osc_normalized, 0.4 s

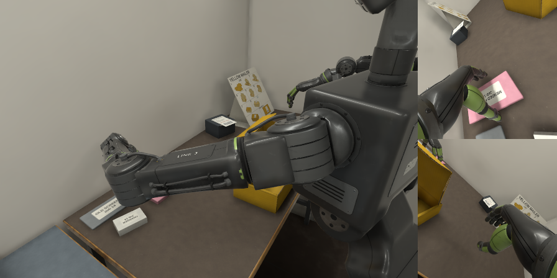R 425 -325 1015, 18 10 -98, 85 48 20, 55, tips 15 12 124, 21 81 125, 3 82 126, -13 82 121, -27 84 109. L 558 300 840, -1 1 -100, -30 95 1, 96, tips 15 12 123, 21 -105 125, 4 -106 126, -12 -107 122, -28 -105 102. Base. Camera -171 541 1396, 73 -50 -46, -58 -82 -4

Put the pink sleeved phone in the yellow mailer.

[0.000, 0.000, 0.000, 0.000, 0.000, 0.000, -0.14, 0.000, 0.000, 0.000, 0.000, 0.000, 0.000, 0.000, 0.000, 0.000, 0.000, 0.000, 0.000, 0.000, 0.000, 0.000, 0.002, 0.001, -0.147, 0.000, 0.000, 0.000, -1.00, 0.000, 0.000, 0.000, 0.000, 0.000, 0.000, 0.000, 0.000, 0.000, 0.000, 0.000, 0.000, 0.000, 0.000, 0.000, 0.000, 0.000, 0.000]
